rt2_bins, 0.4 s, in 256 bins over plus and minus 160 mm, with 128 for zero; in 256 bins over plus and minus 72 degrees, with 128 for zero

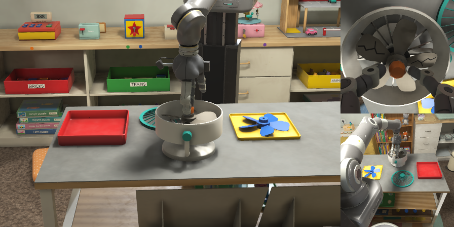R 796 77 157, -5 0 -100, -100 -8 5, 41, tips 0 -33 176, 30 125 157, 0 31 178, -30 122 159. Base. Camera 2265 425 747, -89 -25 -38, -27 96 -1

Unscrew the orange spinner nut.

0 128 128 128 128 128 128 207 128 134 128 128 128 128 128 123 128 128 127 129 128 128 128
